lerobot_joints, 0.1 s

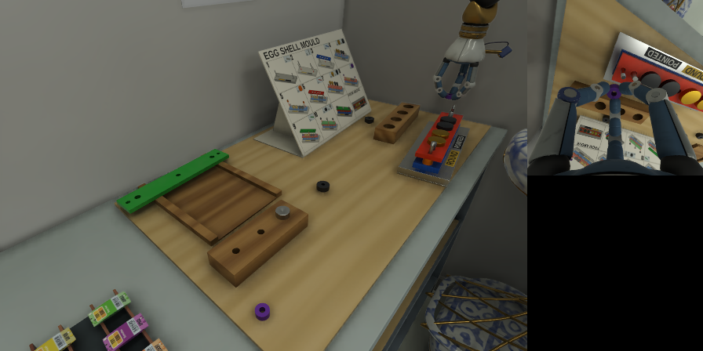R joints -4 15 -23 126 10 38 -115, 406 -101 129, 4 0 -100, 3 100 0, 18, tips 0 -18 146, 13 8 146, -15 9 146. Torso joints 550. Base. Camera 204 861 425, 60 -58 -55, -72 -69 -5
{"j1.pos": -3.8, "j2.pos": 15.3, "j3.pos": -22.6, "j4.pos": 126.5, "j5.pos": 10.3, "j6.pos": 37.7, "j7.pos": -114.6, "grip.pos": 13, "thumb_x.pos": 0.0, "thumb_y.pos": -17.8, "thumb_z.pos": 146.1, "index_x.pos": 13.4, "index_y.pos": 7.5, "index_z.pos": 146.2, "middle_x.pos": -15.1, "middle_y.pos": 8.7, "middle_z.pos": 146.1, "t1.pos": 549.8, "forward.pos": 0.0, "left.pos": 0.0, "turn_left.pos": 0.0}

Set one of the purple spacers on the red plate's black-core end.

{"j1.pos": -4.6, "j2.pos": 12.5, "j3.pos": -23.0, "j4.pos": 129.1, "j5.pos": 8.3, "j6.pos": 38.1, "j7.pos": -113.4, "grip.pos": 2, "thumb_x.pos": 0.0, "thumb_y.pos": -12.1, "thumb_z.pos": 144.1, "index_x.pos": 6.4, "index_y.pos": 3.3, "index_z.pos": 142.3, "middle_x.pos": -8.8, "middle_y.pos": 4.1, "middle_z.pos": 143.0, "t1.pos": 549.8, "forward.pos": 0.0, "left.pos": 0.1, "turn_left.pos": 0.0}
